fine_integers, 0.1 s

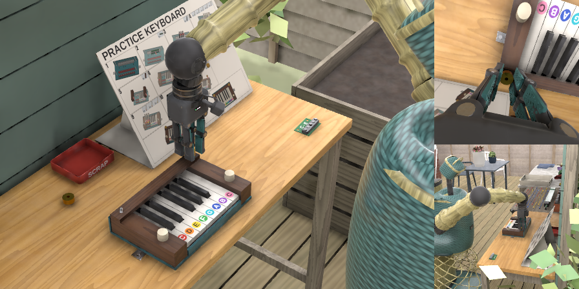R 603 52 87, -1 -1 -100, 5 100 -1, 23. Camera -189 1017 1049, 47 -64 -61, -80 -60 0
60257,5180,8744,-775,-31345,125,2336

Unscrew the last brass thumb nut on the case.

60359,5213,8825,6646,-30638,-6,0
